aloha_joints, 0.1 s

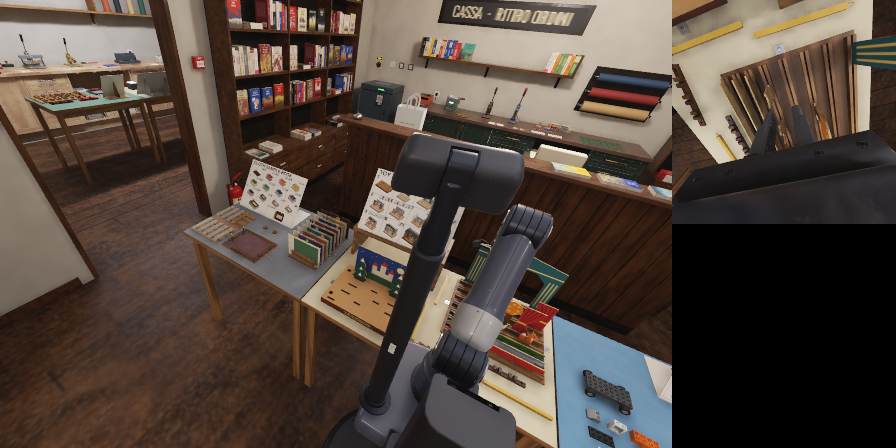R joints 7 42 78 0 61 -95, 555 -58 185, -1 1 -100, 100 -4 -1, 24. Torso joints 582. Base. Camera -453 137 972, 73 36 -58, 49 -87 9
[0.119, 0.734, 1.355, 0.006, 1.059, -1.657, 0.22, 0.582, 0.000, 0.000, 0.000]

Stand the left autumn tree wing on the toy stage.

[0.197, 0.813, 1.203, 0.001, 1.128, -1.732, 0.22, 0.582, 0.000, 0.000, 0.000]
